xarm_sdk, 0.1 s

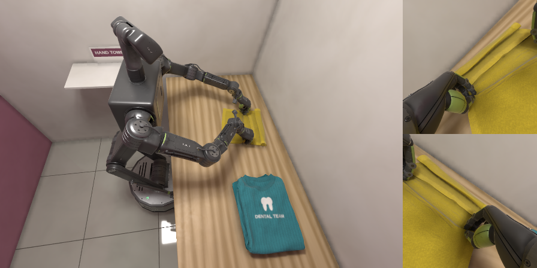R 600 31 18, 3 5 -100, 100 1 3, 0, tips 16 43 122, 23 58 126, 4 56 125, -13 52 122, -27 53 110. L 624 256 18, 3 -5 -100, -99 16 -4, 0, tips 17 -47 121, 26 -57 125, 5 -55 124, -12 -52 121, -28 -53 109. Base. Camera 233 -625 1020, 7 56 -82, 100 -2 7
right.set_servo_cartesian([599.5, 31.2, 18.0, 178.4, -2.9, 90.5])
right.set_gripper_position(0)
right.move_thumb(15.8, 43.2, 121.9)
right.move_index(22.6, 58.2, 125.8)
right.move_middle(4.1, 56.3, 124.9)
right.move_ring(-12.9, 51.7, 121.6)
right.move_little(-27.4, 53.1, 109.5)
left.set_servo_cartesian([624.0, 256.4, 17.9, -178.0, -2.7, -99.2])
left.set_gripper_position(0)
left.move_thumb(17.1, -46.6, 120.8)
left.move_index(25.7, -57.2, 124.8)
left.move_middle(4.6, -54.7, 124.3)
left.move_ring(-12.2, -51.9, 121.3)
left.move_little(-28.0, -53.4, 109.1)
base.move(0.0, 0.0, 0.0)

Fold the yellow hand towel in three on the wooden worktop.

right.set_servo_cartesian([598.9, 31.2, 25.5, 178.5, -2.9, 90.4])
right.move_thumb(21.1, 77.4, 100.7)
right.move_index(19.1, 33.9, 114.5)
right.move_middle(4.9, 43.3, 118.7)
right.move_ring(-12.7, 51.5, 121.3)
right.move_little(-27.4, 52.1, 109.5)
left.set_servo_cartesian([624.0, 257.2, 25.1, -178.0, -2.7, -99.2])
left.move_thumb(20.6, -78.4, 100.9)
left.move_index(19.7, -35.1, 114.7)
left.move_middle(4.3, -45.2, 118.9)
left.move_ring(-12.2, -51.8, 121.3)
left.move_little(-27.9, -53.4, 109.1)
base.move(-0.1, 0.0, 0.0)
